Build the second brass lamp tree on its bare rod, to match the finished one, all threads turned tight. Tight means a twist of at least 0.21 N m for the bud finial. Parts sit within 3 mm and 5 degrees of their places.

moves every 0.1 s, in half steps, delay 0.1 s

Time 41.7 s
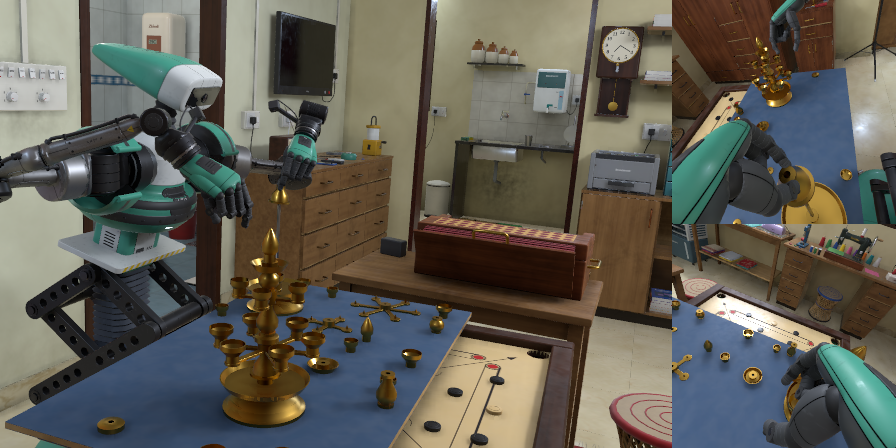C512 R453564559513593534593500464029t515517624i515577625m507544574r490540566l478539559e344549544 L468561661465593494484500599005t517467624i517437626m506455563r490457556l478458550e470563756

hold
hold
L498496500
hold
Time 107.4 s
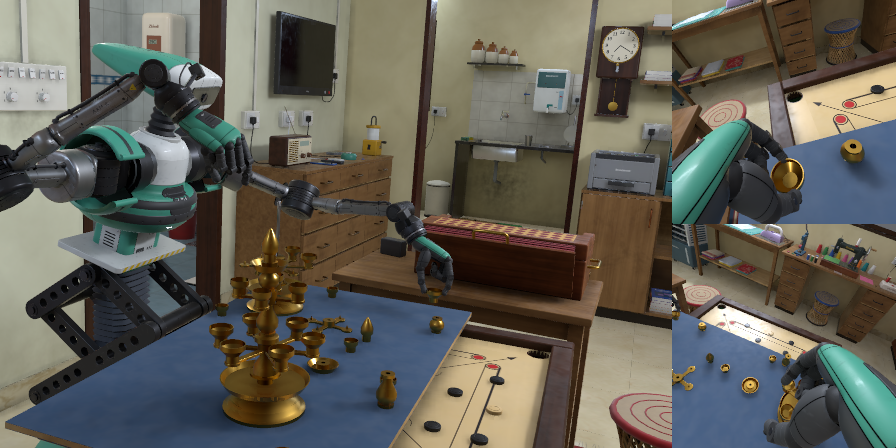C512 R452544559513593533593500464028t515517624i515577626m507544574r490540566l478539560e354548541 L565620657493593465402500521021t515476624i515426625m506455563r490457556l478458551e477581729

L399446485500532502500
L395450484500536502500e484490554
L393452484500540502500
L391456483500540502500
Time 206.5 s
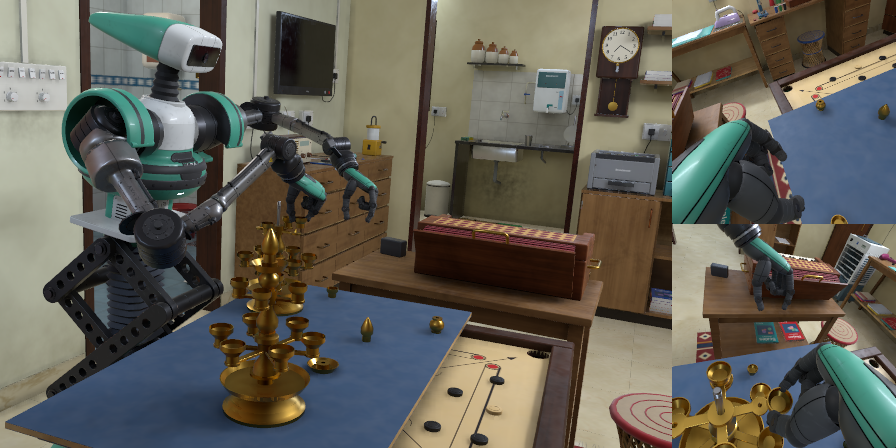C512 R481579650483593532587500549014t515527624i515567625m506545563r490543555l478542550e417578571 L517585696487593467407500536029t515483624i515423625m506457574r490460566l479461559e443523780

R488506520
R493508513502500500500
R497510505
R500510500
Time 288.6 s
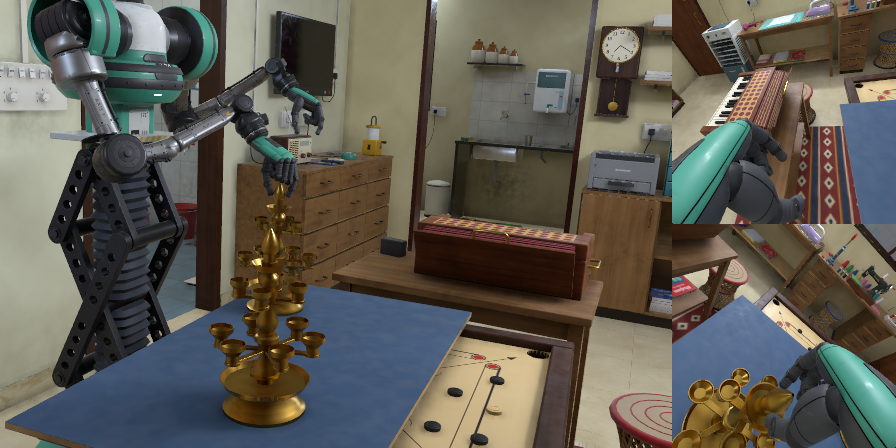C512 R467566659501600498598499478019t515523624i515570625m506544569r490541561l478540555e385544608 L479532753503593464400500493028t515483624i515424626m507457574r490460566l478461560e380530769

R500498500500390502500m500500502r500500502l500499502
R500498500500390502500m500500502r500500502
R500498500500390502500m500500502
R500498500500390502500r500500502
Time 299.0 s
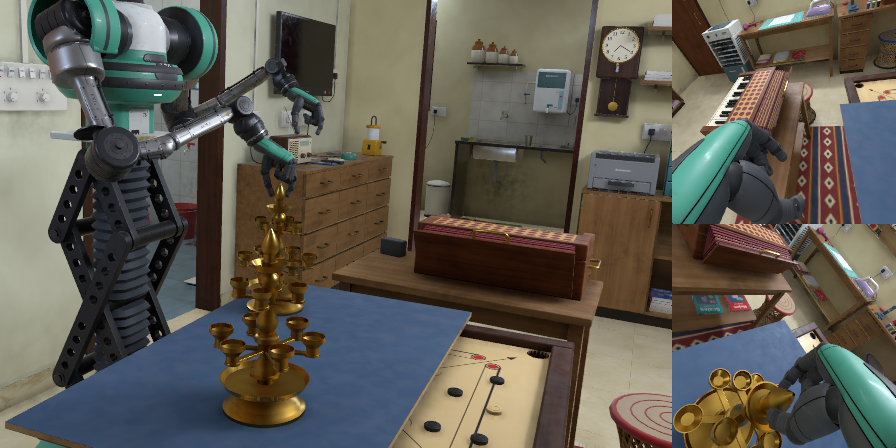C512 R467566659501600499600499504012t516529624i516567625m506545563r490542556l478542551e386541597 L479532753502593464400500493028t515483624i515424626m507457574r490460566l478461560e380530769

R503498497500608500500
R503498497500608500500
R502498498498598498500t500511497i501490497
R500498498498562498500t500504499i500498499
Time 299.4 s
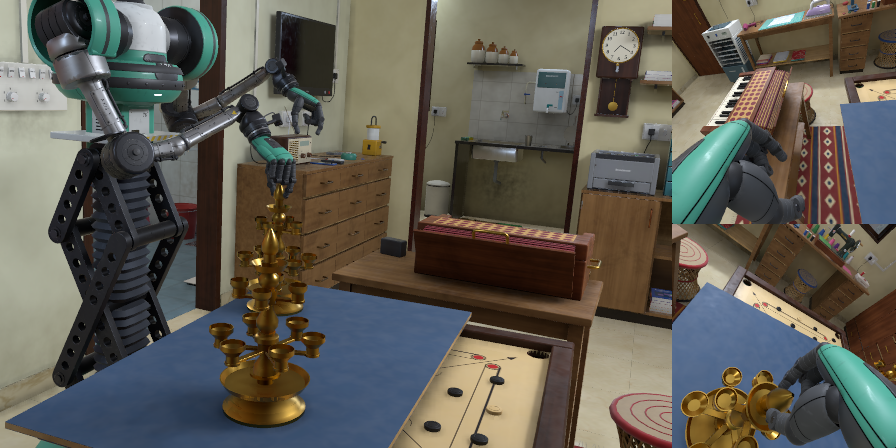C512 R467566659501600500576500435012t517528624i516566625m506545563r490542556l478542551e387544618 L479532753503593464400500493028t515483624i515424626m507457574r490460566l478461560e380530769

Rt501500500i500501500
Rt501499500i500502500
Rt501499500i500502500
Rt500499499i500503500
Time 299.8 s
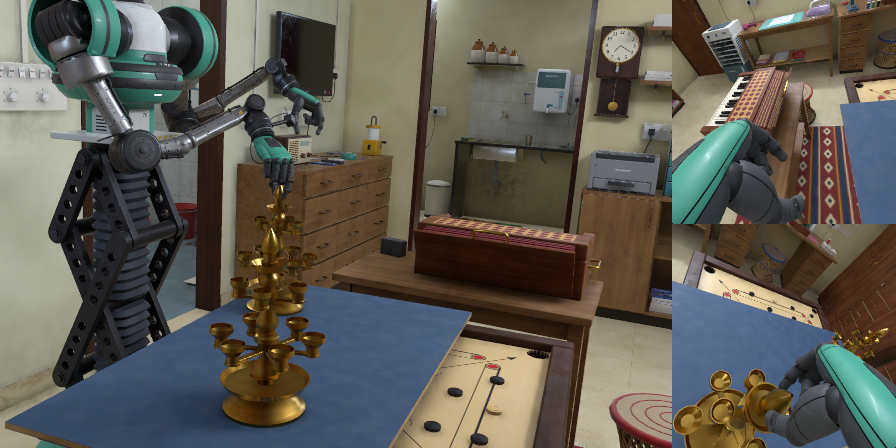C512 R467566659502600499563499422016t517525625i515568625m506545563r490542556l478542551e389542625 L479532753502593464400500493028t515483624i515424626m507457574r490460566l478461560e380530769

Ri500502500
Rt499499499i500501500
R500500500500490500500i500499500
R500500500500454502500i500499500
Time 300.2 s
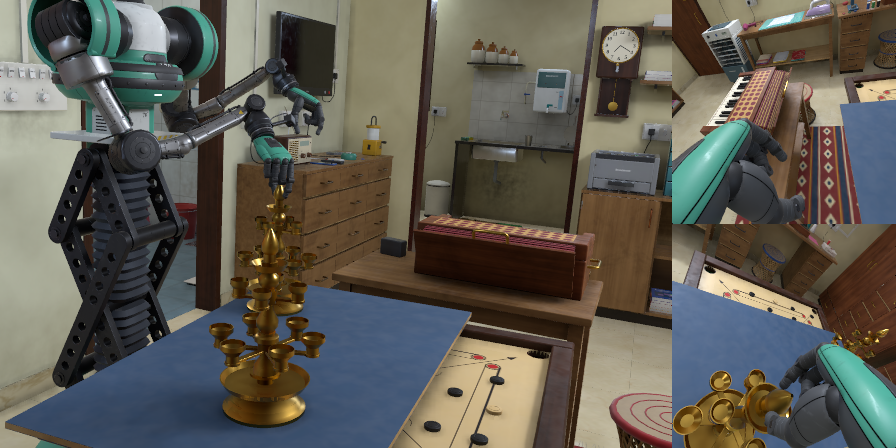C512 R467566659501600499563498423018t517524624i515570625m506545563r490542556l478542551e389542625 L479532753502593464400500493028t515483624i515424626m507457574r490460566l478461560e380530769

R500500498498416502500t500499500m500499504r500498502l500499501
R498498498498396502500t499499501i500501501m500498507r500498506l501498505
R498498500500390500500m500498507r500500505l500499504
R498498502500390500500i500501500m500500506r500500504l500499503
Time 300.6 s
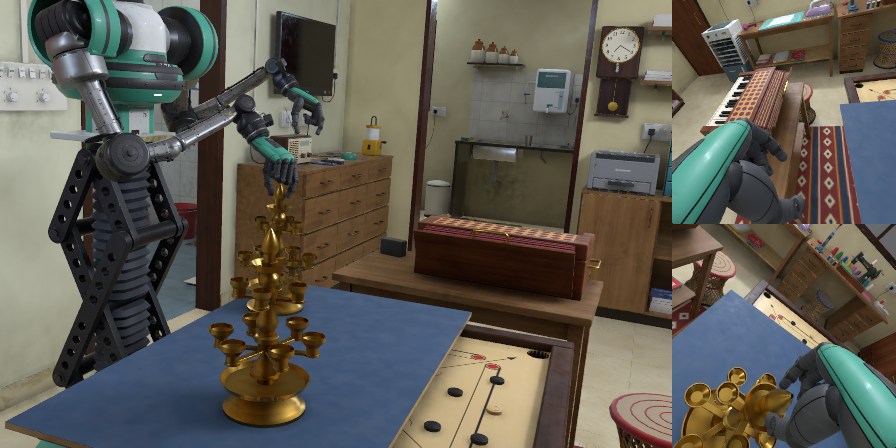C512 R467566659500600498595499469019t516523624i515570626m506543568r490540560l478540554e386544613 L479532753502593464400500493028t515483624i515424626m507457574r490460566l478461560e380530769

R498500502500390502500t499500500m500500502r500500502l501498503
R500498500500390502500m500500502r500500502l501499503
R500498500500390502500m500500502r500500502l501499503
R500498500500390500500r500500502
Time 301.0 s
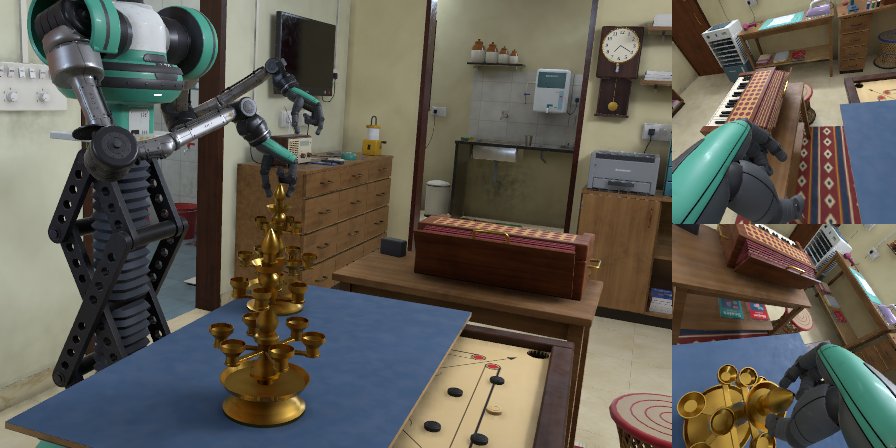C512 R467566659500600497590501543019t515523624i516571625m506543572r490541563l479539558e386541595 L479532753503593464400500493028t515483624i515424626m507457574r490460566l478461560e380530769

R500498500500390502500m500500502r500500502
R500498498500390502500m500501502l500501501
R500498500500390502500r500499501
R500498500500390502500r500499501
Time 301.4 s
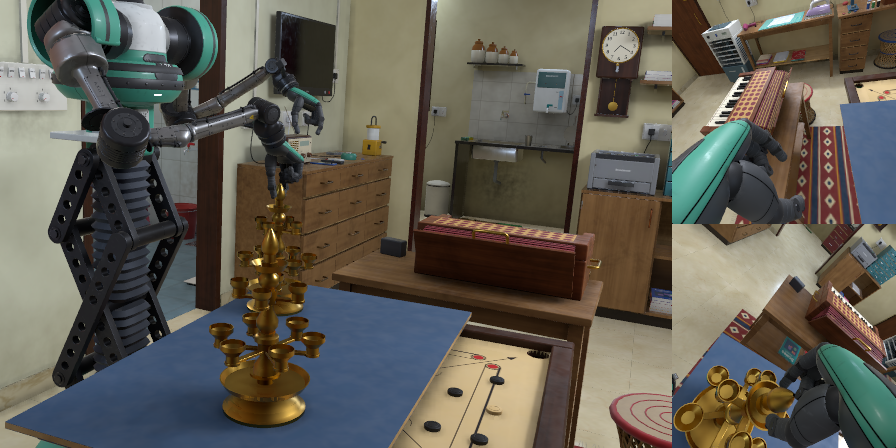C512 R467566659501600496536504593019t515523624i516571625m506543574r490541565l479539559e394532587 L479532753503593464400500493028t515483624i515424626m507457574r490460566l478461560e380530769

R500498502500390502500
R500498502500390502500
R500498502500390502500
R500498500500392502500
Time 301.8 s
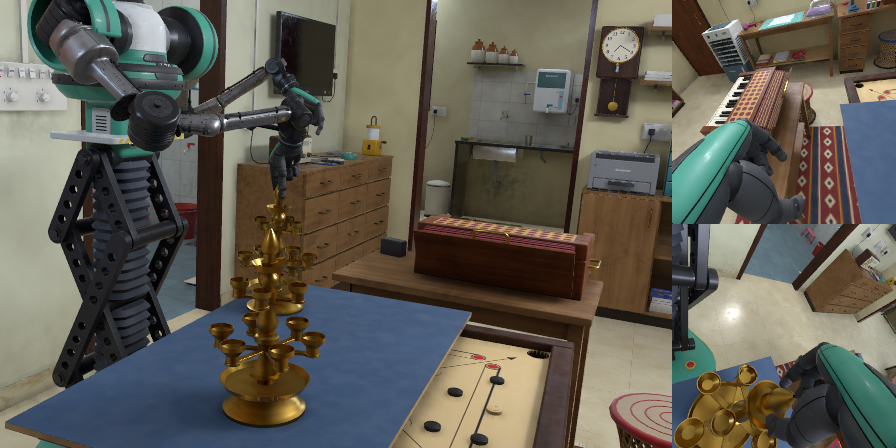C512 R467566659504600497461504592019t515523624i516571625m506544575r490540566l479539559e408523593 L479532753503593464400500493028t515483624i515424626m507457574r490460566l478461560e380530769

R500498500499402504500
R500498500499438504500
R500498500498474502500
hold
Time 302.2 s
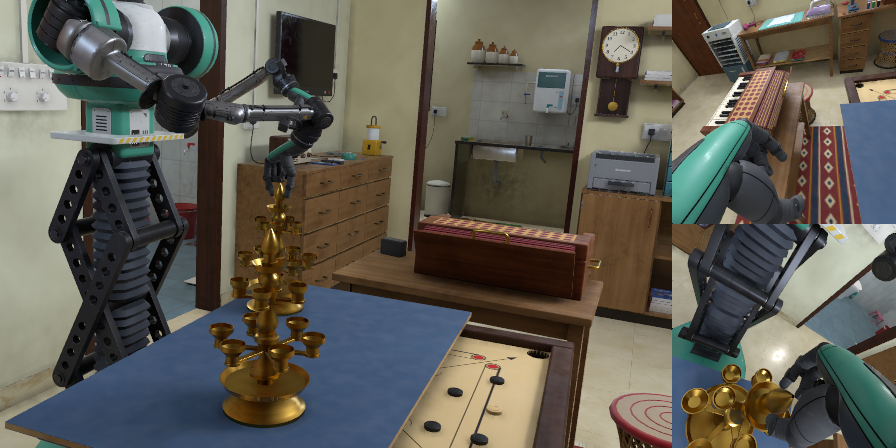C512 R467566659503600499419503558019t515523624i516571625m506544575r490540566l479539559e418514606 L479533753502593464400500493028t515483624i515424626m507457574r490460566l478461560e380530769

hold
hold
R500500500500504500500
R500502502500506500500
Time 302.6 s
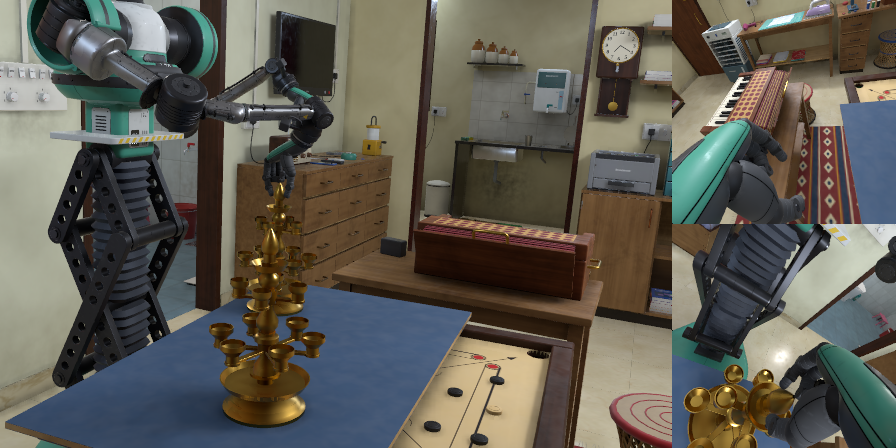C512 R467566659503600498418504557019t515523624i516571625m506544575r490540566l479539559e419513606 L479532753503593464400500493028t515483624i515424626m507457574r490460566l478461560e380530769

R500502500502506502500
R500500500505504505500t500501500
R500500498505502505500t500505500i500496500
hold
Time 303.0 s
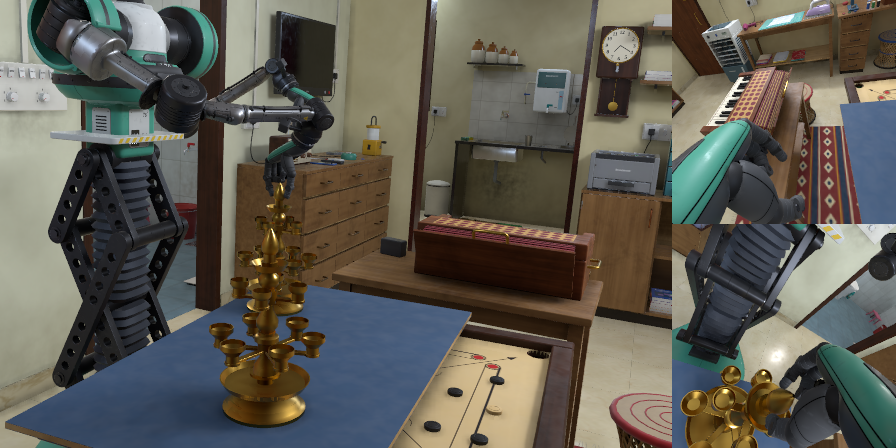C512 R467566659501600500420501560019t515523624i516571625m506544575r490540566l479539559e418514606 L479532753502593464400500493028t515483624i515424626m507457574r490460566l478461560e380530769

R500500500t500505500i500496500
Rt500501500i500499500
Rt500508498i500492498m500500498r500500499l500500499
Rt501512497i501489497m500500497r500500497l500500497
R500500500500526500500t501509498i501492498m500500497l501500497
R500500500500566500500t500510498i501491498m500500497r500500497
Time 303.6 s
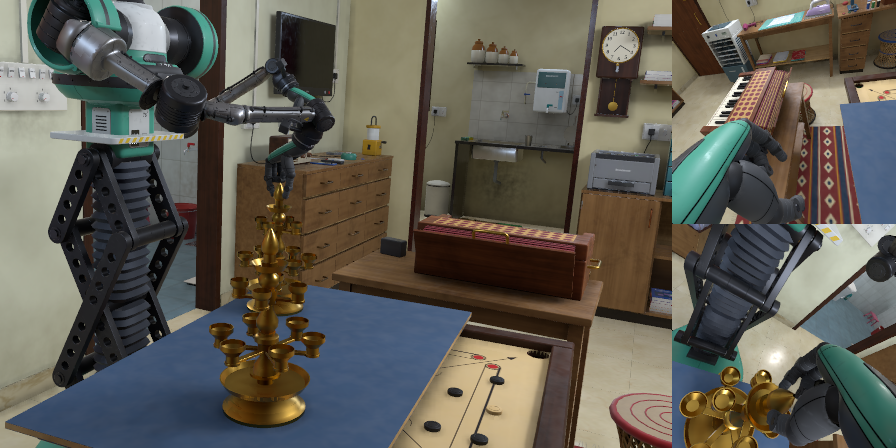C512 R467566659500600500420500560013t515528624i515567625m506544573r490540565l479539558e418514606 L479532753502593464400500493028t515483624i515424626m507457574r490460566l478461560e380530769

R500498500500596500500t501511497i501490498m500500497r500500497l501501498
R500500500502606500500t501512497i501489497m500500497l500500498
R500500500502608500500t501513497i501488497m500500497r500500497l500500498
R500500500502608500500i501487497m500500497r500500497l500500498
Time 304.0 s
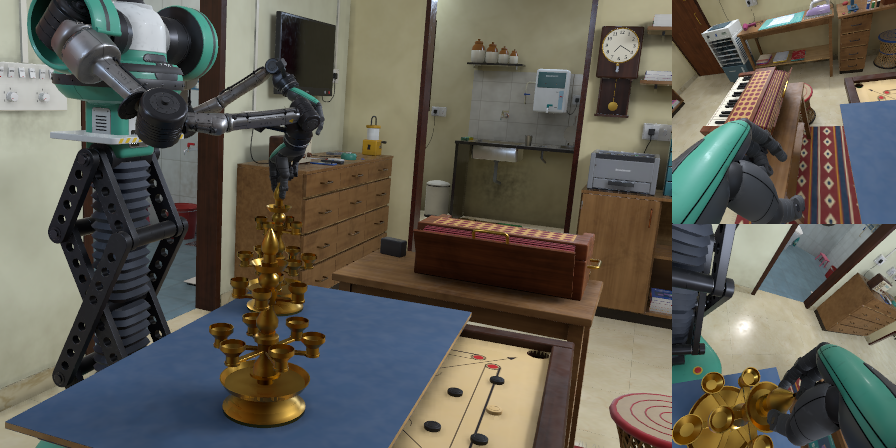C512 R467566659501600499465501594012t515528624i516567625m506544569r491540561l479540555e409522595 L479532753502593464400500493028t515483624i515424626m507457574r490460566l478461560e380530769

R500500500502608500500t501514496i501486496m500500497l500501498
R500500500502608500500t501515495i502484495m500500497r499501498l500501498
R500500500502608500500m500500497l500501498
R500500500502608500500t501515496i502485496r500501498
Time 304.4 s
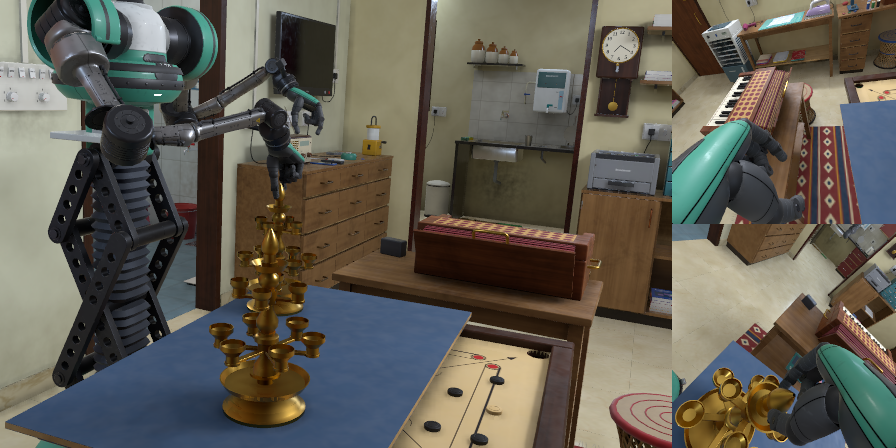C512 R467566659500600500539500592012t515528624i515567625m506544566r490540558l479540553e395531586 L479532753502593464400500493028t515483624i515424626m507457574r490460566l478461560e380530769

R502498498500608502500
R502498498500608502500t502516496i502484496m500501499r500501499l500501499
R502500498500608500500t502515496r499502499
R502500498500608500500t501514496i502486496
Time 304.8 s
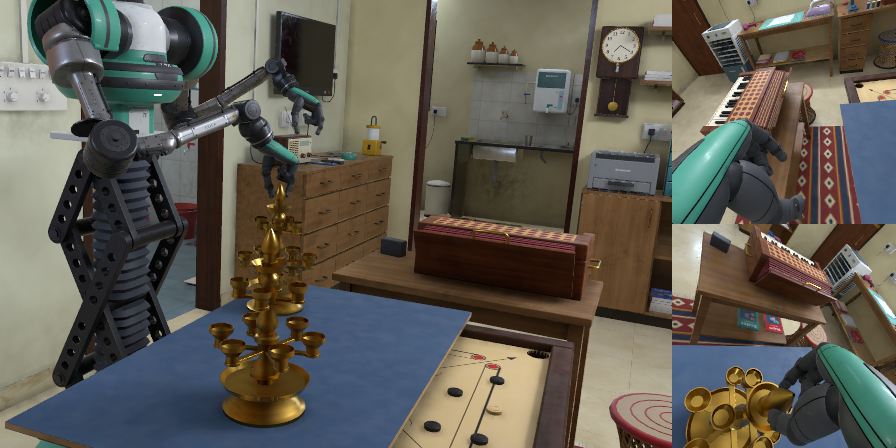C512 R467566659499600501591500541012t515528624i515567625m506544563r490541556l478541551e386539591 L479532753502593464400500493028t515483624i515424626m507457574r490460566l478461560e380530769

R502500498500608500500t501513496i502487496
R503500497500608502500t501511497i502489497
R501498496498610502500t501511497i501490497
R500498498498608502500t501512497
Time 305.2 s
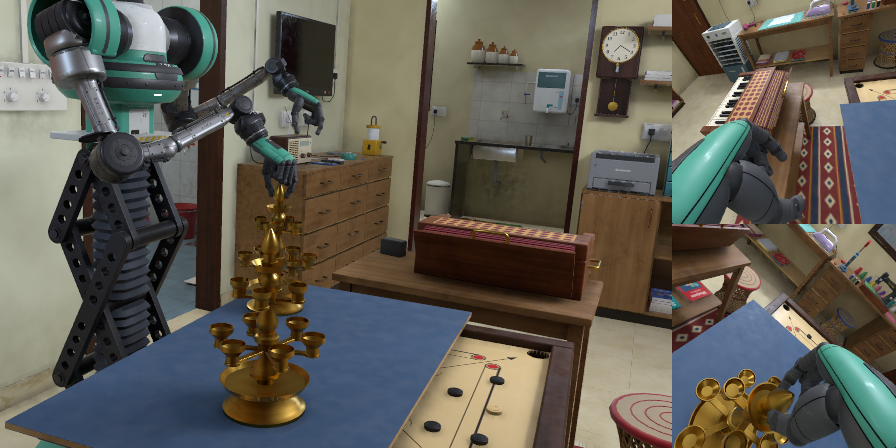C512 R467566659500600502595500468013t515527624i516566625m506545563r490543556l478542551e385544609 L479532753503593464400500493028t515483624i515424626m507457574r490460566l478461560e380530769

R500498498498582500500t500506499i500495499
R500498498500540500500t500501500i500501500
Rt500499500
Rt501499500i500502500
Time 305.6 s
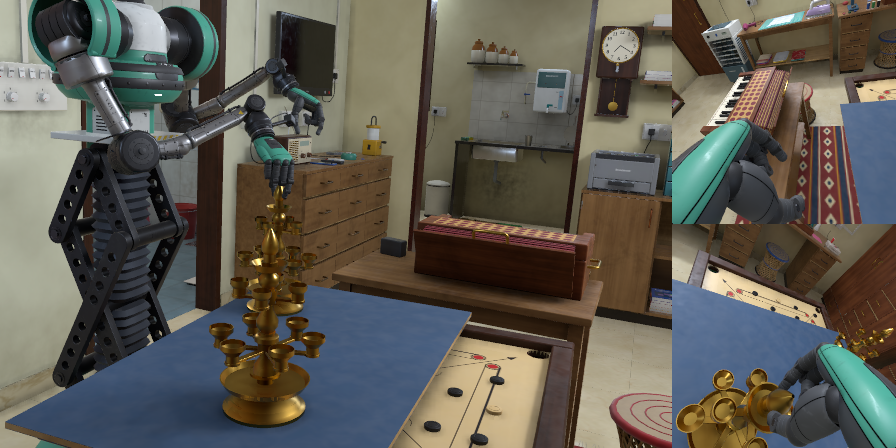C512 R467566659501600502563500422014t514526625i515566625m506545563r490543556l478542551e388543625 L479533753502593464400500493028t515483624i515424626m507457574r490460566l478461560e380530769

R500500500500500500500t500499500i500502500
R500500500t500498499i500503500
Ri500502500
hold
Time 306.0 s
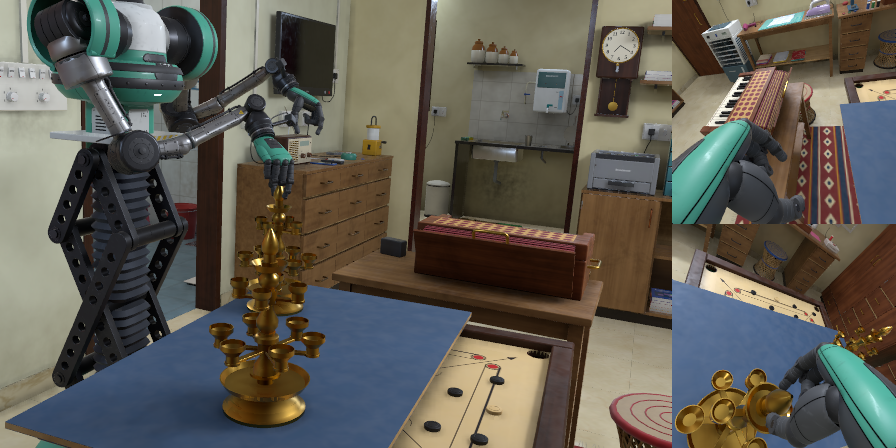C512 R467566659501600502563501422018t515524625i515569625m506545563r490543556l478542551e388543626 L479532753503593464400500493028t515483624i515424626m507457574r490460566l478461560e380530769

R500500500500474500500t500499500m500499503r500499502l500499502
R500500500500434500500i500501500m500499506r500499504l500499503
R498500498498404500500r501497505l501498506
R498498498500396498500m500500506r500499506l500499504
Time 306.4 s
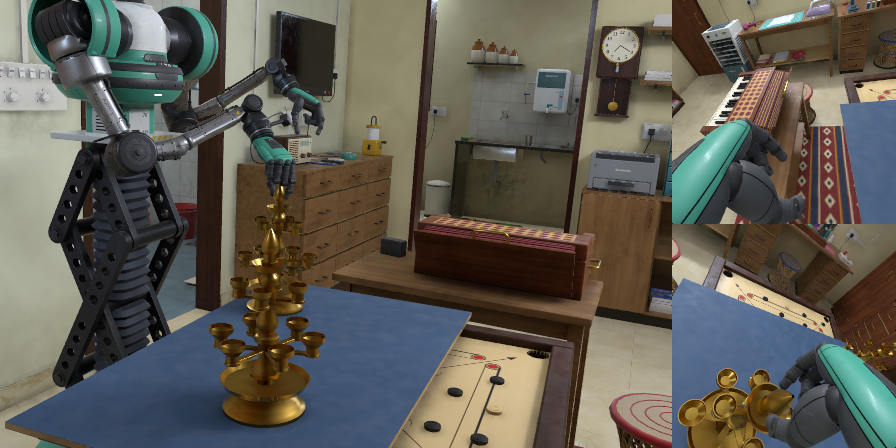C512 R467566659500600502577501436020t515522624i515570625m506544566r490542558l478541552e387544621 L479533753502593464400500493028t515483624i515424626m507457574r490460566l478461560e380530769

R498498500500394498500m500500506l500500503
R500498500500394498500m500500502r500501503l500500502
R500498500500394500500m500500502r500500502
R500498500502394500500m500500502r500500502
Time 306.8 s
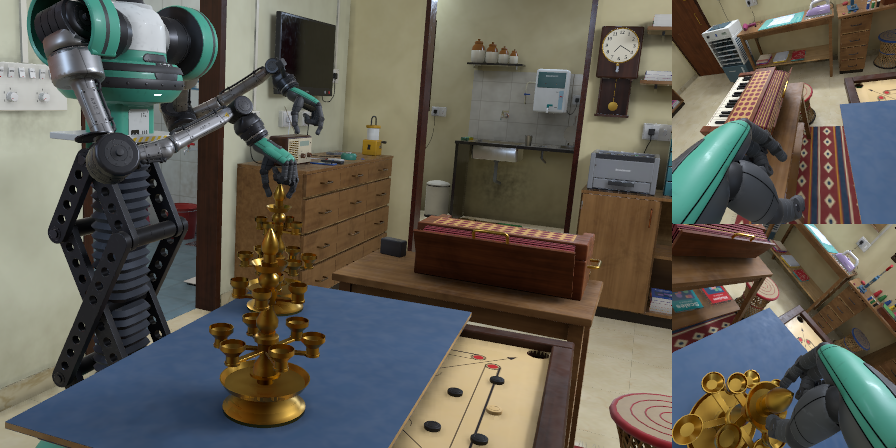C512 R467567659500600500600500503020t515522624i515571625m507544572r490541564l478540557e383544602 L479532753503593464400500493028t515483624i515424626m507457574r490460566l478461560e380530769

R500498500502394500500m500500502l501500501
R500498500502394498500r500500501
R502498500502394498500
R502498498502394500500l500499501
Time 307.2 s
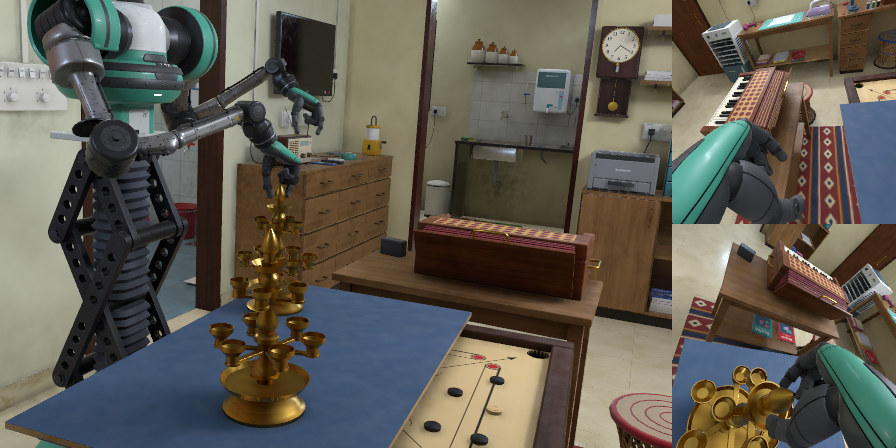C512 R467567659499600499572502570020t515522624i515571625m507544574r490540565l479540559e389536589 L479532753503593464400500493028t515483624i515424626m507457574r490460566l478461560e380530769

R502496498502394500500
R502496500502394500500
R500496502502418500500
R500496502502458500500
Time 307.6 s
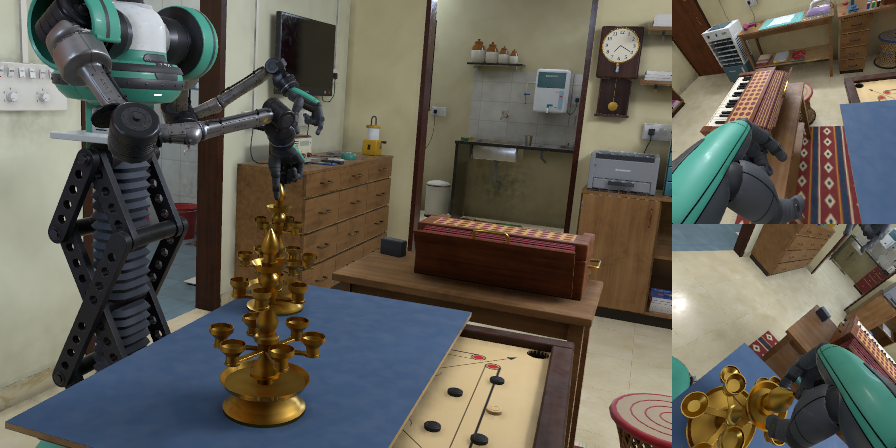C512 R467567658500600499507501600020t515522624i515571625m507544574r490540566l478539559e401528589 L479532753503593464400500493028t515483624i515424626m507457574r490460566l478461560e380530769

hold
hold
hold
Rt501503500i500498500
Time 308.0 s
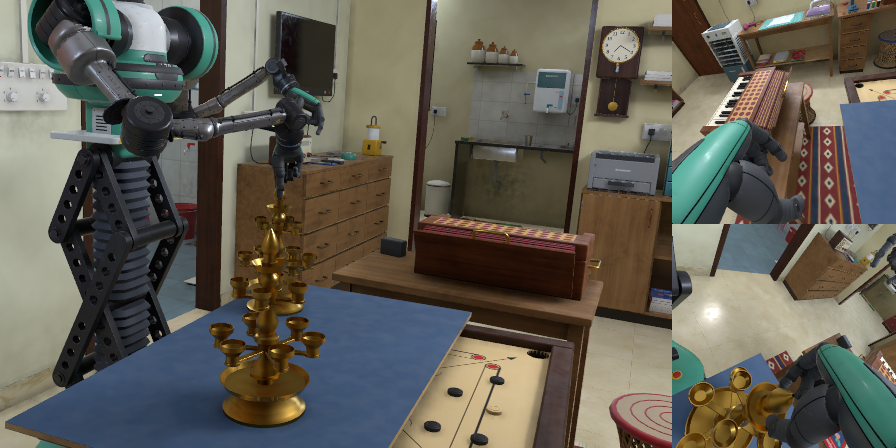C512 R467566659500600500488500599020t515522624i515571625m507544574r490540566l478539559e404525591 L479532753502593464400500493028t515483624i515424626m507457574r490460566l478461560e380530769

Rt501504500i500496500
hold
R500500500t500504500i500496500
Ri500501500
